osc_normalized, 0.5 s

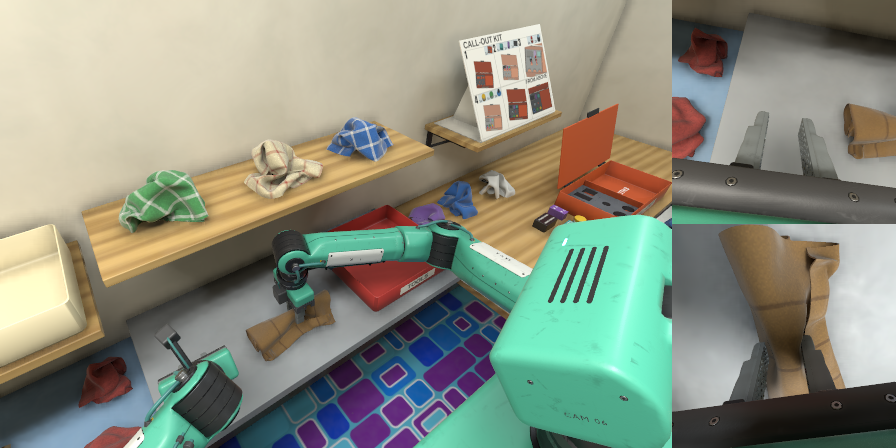R 601 22 879, 6 0 -100, -100 3 -6, 32. L 526 272 988, 76 -2 -65, -2 -100 1, 30. Base. Camera 65 281 1605, 64 -46 -61, -59 -81 -1

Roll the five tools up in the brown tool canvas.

[0.000, 0.001, 0.000, 0.000, 0.000, 0.000, 0.49, 0.000, 0.000, 0.000, 0.000, 0.000, 0.000, 0.46, 0.000, 0.000, 0.000]
